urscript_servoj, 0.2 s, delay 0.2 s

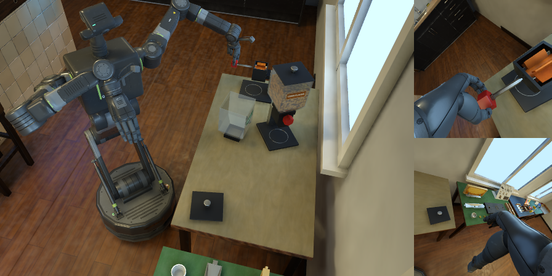R joints 115 29 -74 104 -98 103 -107, 426 -69 1298, 0 0 -100, 100 0 0, 96, tips 15 -12 123, 21 106 124, 4 106 125, -13 107 122, -28 104 102. L joints 66 130 -92 92 81 -71 100, 9 740 1013, 17 -18 -97, 65 -72 25, 37, tips 15 -21 124, 24 -73 125, 6 -73 125, -10 -43 56, -22 -42 51. Torso joints 368. Base. Camera 1258 -317 2193, -54 38 -75, 56 83 2
servoj([2.0084, 0.4990, -1.2830, 1.8170, -1.7069, 1.7956, -1.8664]) # right
rq_move(0) # right
set_thumb([0.015, -0.012, 0.123]) # right
set_index([0.021, 0.106, 0.124]) # right
set_middle([0.004, 0.106, 0.125]) # right
set_ring([-0.013, 0.107, 0.122]) # right
set_little([-0.028, 0.104, 0.102]) # right
servoj([1.1537, 2.2769, -1.5988, 1.6143, 1.4220, -1.2449, 1.7379]) # left
rq_move(156) # left
set_thumb([0.015, -0.021, 0.124]) # left
set_index([0.024, -0.073, 0.125]) # left
set_middle([0.006, -0.073, 0.125]) # left
set_ring([-0.010, -0.043, 0.056]) # left
set_little([-0.022, -0.042, 0.051]) # left
set_torso([0.368])
set_base([0.000, 0.000, 0.0000])

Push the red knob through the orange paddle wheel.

servoj([1.1512, 2.2467, -1.5896, 1.5764, 1.4274, -1.2510, 1.7287]) # left
rq_move(195) # left
set_thumb([0.017, -0.049, 0.116]) # left
set_index([0.022, -0.059, 0.122]) # left
set_middle([0.006, -0.060, 0.120]) # left
set_ring([-0.011, -0.042, 0.056]) # left
set_base([0.000, 0.000, 0.0001])
